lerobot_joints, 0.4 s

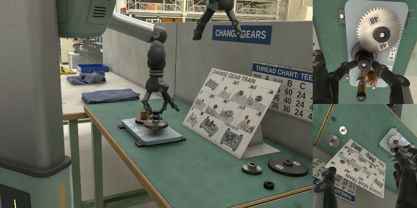R joints -5 122 11 129 -72 27 49, 376 -398 422, 0 0 -100, 0 100 0, 126, tips 0 -75 145, 23 74 147, 0 74 147, -23 74 147. L joints 73 -12 -104 66 -74 -12 126, 442 -136 104, 0 0 -100, -73 68 0, 30, tips 0 25 145, 23 -93 137, 0 -23 147, -23 -93 137. Torso joints 937. Base. Camera -683 -658 450, 88 41 -25, 42 -91 2
{"right_j1.pos": -5.0, "right_j2.pos": 122.5, "right_j3.pos": 11.1, "right_j4.pos": 129.5, "right_j5.pos": -71.5, "right_j6.pos": 27.5, "right_j7.pos": 48.7, "right_grip.pos": 100, "right_thumb_x.pos": 0.0, "right_thumb_y.pos": -75.3, "right_thumb_z.pos": 145.1, "right_index_x.pos": 23.0, "right_index_y.pos": 73.6, "right_index_z.pos": 146.7, "right_middle_x.pos": 0.0, "right_middle_y.pos": 73.6, "right_middle_z.pos": 146.7, "right_ring_x.pos": -23.0, "right_ring_y.pos": 73.6, "right_ring_z.pos": 146.7, "left_j1.pos": 72.8, "left_j2.pos": -12.4, "left_j3.pos": -103.8, "left_j4.pos": 66.0, "left_j5.pos": -73.8, "left_j6.pos": -11.7, "left_j7.pos": 125.9, "left_grip.pos": 24, "left_thumb_x.pos": 0.0, "left_thumb_y.pos": 24.6, "left_thumb_z.pos": 144.5, "left_index_x.pos": 23.0, "left_index_y.pos": -92.8, "left_index_z.pos": 137.4, "left_middle_x.pos": 0.0, "left_middle_y.pos": -23.4, "left_middle_z.pos": 146.5, "left_ring_x.pos": -23.0, "left_ring_y.pos": -92.9, "left_ring_z.pos": 136.9, "t1.pos": 937.4, "forward.pos": 0.0, "left.pos": 0.0, "turn_left.pos": 0.0}

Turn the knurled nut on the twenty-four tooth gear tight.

{"right_j1.pos": -5.0, "right_j2.pos": 122.5, "right_j3.pos": 11.2, "right_j4.pos": 129.6, "right_j5.pos": -71.5, "right_j6.pos": 27.5, "right_j7.pos": 48.8, "right_grip.pos": 100, "right_thumb_x.pos": 0.0, "right_thumb_y.pos": -75.3, "right_thumb_z.pos": 145.1, "right_index_x.pos": 23.0, "right_index_y.pos": 73.6, "right_index_z.pos": 146.8, "right_middle_x.pos": 0.0, "right_middle_y.pos": 73.6, "right_middle_z.pos": 146.8, "right_ring_x.pos": -23.0, "right_ring_y.pos": 73.6, "right_ring_z.pos": 146.8, "left_j1.pos": 72.1, "left_j2.pos": -12.5, "left_j3.pos": -102.9, "left_j4.pos": 65.4, "left_j5.pos": -74.5, "left_j6.pos": -12.5, "left_j7.pos": 130.1, "left_grip.pos": 6, "left_thumb_x.pos": 0.0, "left_thumb_y.pos": 1.2, "left_thumb_z.pos": 134.9, "left_index_x.pos": 23.0, "left_index_y.pos": -98.3, "left_index_z.pos": 132.8, "left_middle_x.pos": 0.0, "left_middle_y.pos": 11.9, "left_middle_z.pos": 129.3, "left_ring_x.pos": -23.0, "left_ring_y.pos": -96.8, "left_ring_z.pos": 133.8, "t1.pos": 937.4, "forward.pos": 0.0, "left.pos": 0.0, "turn_left.pos": 0.0}
